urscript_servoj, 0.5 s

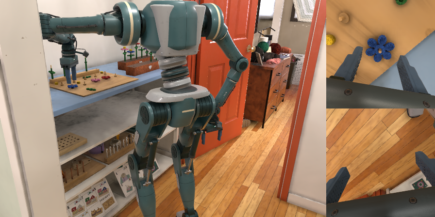R joints 1 48 -82 74 -164 27 -111, 106 -340 502, 0 0 -100, -1 100 0, 110. L joints 104 90 -120 117 -98 75 -93, 337 419 916, 1 0 -100, -85 52 0, 59. Torso joints 432. Base. Camera -1102 604 1283, 84 -42 -36, -44 -90 1
servoj([0.0222, 0.8430, -1.4233, 1.2835, -2.8559, 0.4669, -1.9354]) # right
rq_move(0) # right
servoj([1.8114, 1.5652, -2.0958, 2.0428, -1.7054, 1.3126, -1.6226]) # left
rq_move(119) # left
set_torso([0.432])
set_base([0.000, 0.000, 0.0000])

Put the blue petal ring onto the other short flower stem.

servoj([1.7505, 1.5289, -2.1285, 2.0120, -1.7354, 1.2226, -1.6089]) # left
